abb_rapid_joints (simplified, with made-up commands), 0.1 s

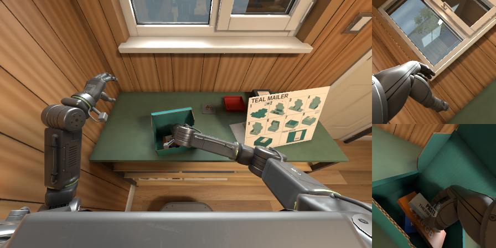R joints 41 17 -75 99 8 -69 57, 476 58 65, 9 3 -100, 93 37 9, 27, tips 13 16 105, 18 56 105, 3 56 105, -10 52 102, -23 52 92. L joints 5 29 12 129 36 -52 3, 536 288 323, 70 -12 -71, -70 12 -71, 68, tips 13 1 104, 18 -79 105, 4 -79 106, -10 -79 102, -23 -80 90. Torso joints 756. Base. Head 0 54. Camera 126 1 656, 59 0 -81, 0 -100 0
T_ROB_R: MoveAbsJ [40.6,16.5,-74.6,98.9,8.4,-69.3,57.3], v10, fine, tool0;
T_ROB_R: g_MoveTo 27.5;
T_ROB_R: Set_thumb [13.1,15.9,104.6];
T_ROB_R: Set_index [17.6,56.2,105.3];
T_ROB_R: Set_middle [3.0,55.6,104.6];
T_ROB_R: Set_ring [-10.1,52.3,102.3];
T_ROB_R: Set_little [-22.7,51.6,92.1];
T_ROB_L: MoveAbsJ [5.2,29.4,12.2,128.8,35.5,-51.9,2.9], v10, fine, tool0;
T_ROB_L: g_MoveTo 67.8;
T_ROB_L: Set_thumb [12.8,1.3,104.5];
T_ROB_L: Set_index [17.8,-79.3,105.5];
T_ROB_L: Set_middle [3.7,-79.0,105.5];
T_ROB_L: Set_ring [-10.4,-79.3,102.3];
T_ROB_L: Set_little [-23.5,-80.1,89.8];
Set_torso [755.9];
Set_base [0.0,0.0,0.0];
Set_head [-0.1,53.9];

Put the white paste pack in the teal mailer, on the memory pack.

T_ROB_R: MoveAbsJ [40.5,15.1,-74.7,94.5,11.4,-68.0,55.7], v200, fine, tool0;
T_ROB_R: g_MoveTo 10.2;
T_ROB_R: Set_thumb [13.2,48.9,92.6];
T_ROB_R: Set_index [16.8,35.3,97.3];
T_ROB_R: Set_middle [3.5,47.0,101.5];
T_ROB_R: Set_ring [-9.8,48.5,101.2];
T_ROB_R: Set_little [-22.6,51.6,92.1];
T_ROB_L: MoveAbsJ [5.2,29.4,12.1,128.7,35.6,-51.8,2.8], v10, fine, tool0;
T_ROB_L: g_MoveTo 68.2;
T_ROB_L: Set_thumb [12.9,2.0,105.1];
T_ROB_L: Set_index [17.8,-79.6,105.4];
T_ROB_L: Set_middle [3.7,-79.2,105.5];
T_ROB_L: Set_ring [-10.4,-79.5,102.3];
T_ROB_L: Set_little [-23.5,-80.2,90.0];
Set_head [0.0,53.9];
